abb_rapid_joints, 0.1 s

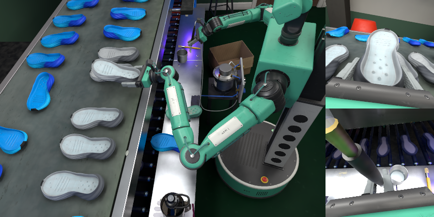R joints 34 65 -42 123 43 -51 33, 602 -284 902, 74 30 -61, 39 -92 2, 15. L joints 65 55 -52 119 12 -73 -117, 699 319 1137, 97 16 -16, 16 -99 -2, 96. Torso joints 571. Base. Camera 151 981 1920, 32 -53 -78, -92 -38 -11
T_ROB_R: MoveAbsJ [34.2,64.8,-41.7,123.5,43.3,-50.8,32.7], vmax, fine, tool0;
T_ROB_R: g_MoveTo 14.6;
T_ROB_L: MoveAbsJ [64.7,55.0,-52.2,118.9,12.0,-72.9,-116.7], vmax, fine, tool0;
T_ROB_L: g_MoveTo 96.5;
Set_torso [571.3];
Set_base [0.0,0.0,0.0];

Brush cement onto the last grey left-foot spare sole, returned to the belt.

T_ROB_R: g_MoveTo 0.3;
T_ROB_L: MoveAbsJ [65.9,53.7,-52.3,111.9,19.9,-77.0,-118.6], vmax, fine, tool0;
T_ROB_L: g_MoveTo 86.6;
